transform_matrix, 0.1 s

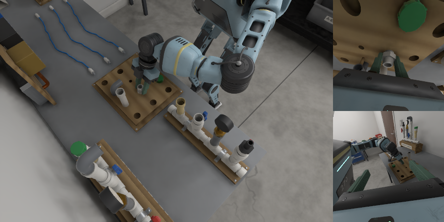R 392 -231 1147, 20 96 -18, 98 -21 -1, 110. L 571 123 892, 42 5 -91, -10 100 1, 32. Base. Camera 754 592 1637, -24 -38 -89, -79 61 -5
right matrix: 0.042 0.979 0.201 0.392 0.173 -0.205 0.963 -0.231 0.984 -0.005 -0.177 1.147; gripper: 0.110
left matrix: -0.904 -0.097 0.416 0.571 -0.085 0.995 0.046 0.123 -0.419 0.006 -0.908 0.892; gripper: 0.032
base: 0.000 0.000 0.000

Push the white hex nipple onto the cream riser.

left matrix: -0.904 -0.097 0.416 0.571 -0.085 0.995 0.046 0.123 -0.419 0.006 -0.908 0.900; gripper: 0.000
